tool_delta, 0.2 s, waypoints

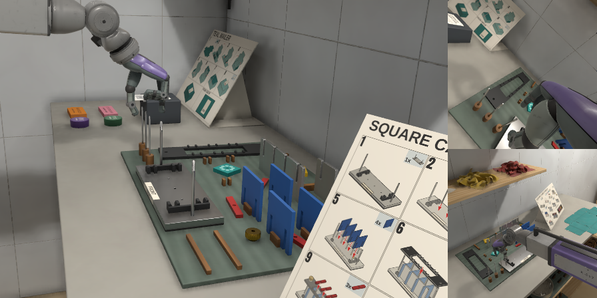R -158 278 1107, 0 100 -1, 87 0 49, 29, tips 15 13 122, 15 78 123, 7 37 86, -9 32 78, -18 32 70. Base. Camera 1229, 1 32 95, 100 -4 0

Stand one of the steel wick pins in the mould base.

R500500500500500500494t500504500i500496500m500500500r500500500l501500500
